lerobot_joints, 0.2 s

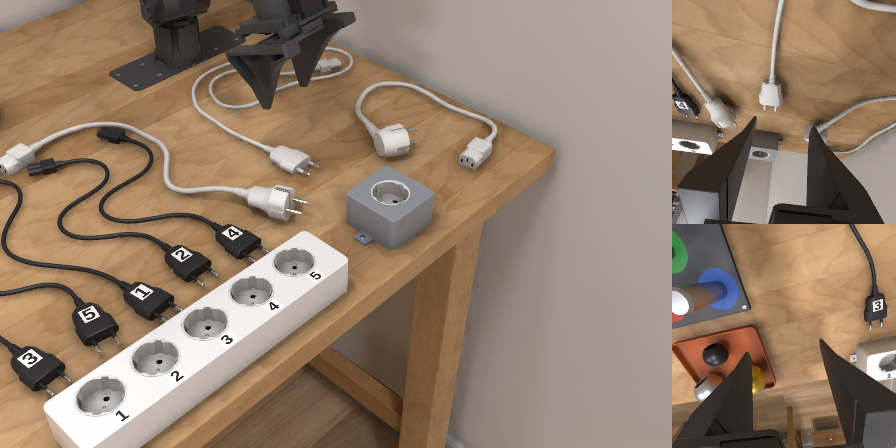R joints 1 27 72 83 90 3, 399 -294 119, -3 0 -100, 3 100 0, 75. L joints 13 -10 122 47 97 13, 328 250 85, 37 4 -93, -4 100 3, 58. Camera 928 -301 585, -51 55 -66, 73 69 1
{"right_j1.pos": 0.7, "right_j2.pos": 26.8, "right_j3.pos": 72.1, "right_j4.pos": 82.9, "right_j5.pos": 90.0, "right_j6.pos": 2.6, "right_grip.pos": 100, "left_j1.pos": 12.8, "left_j2.pos": -9.7, "left_j3.pos": 121.8, "left_j4.pos": 46.9, "left_j5.pos": 97.0, "left_j6.pos": 13.3, "left_grip.pos": 78}

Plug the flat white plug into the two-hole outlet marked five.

{"right_j1.pos": 0.7, "right_j2.pos": 26.8, "right_j3.pos": 72.1, "right_j4.pos": 82.9, "right_j5.pos": 90.0, "right_j6.pos": 2.6, "right_grip.pos": 100, "left_j1.pos": 17.2, "left_j2.pos": -16.3, "left_j3.pos": 132.0, "left_j4.pos": 37.7, "left_j5.pos": 100.7, "left_j6.pos": 17.1, "left_grip.pos": 78}
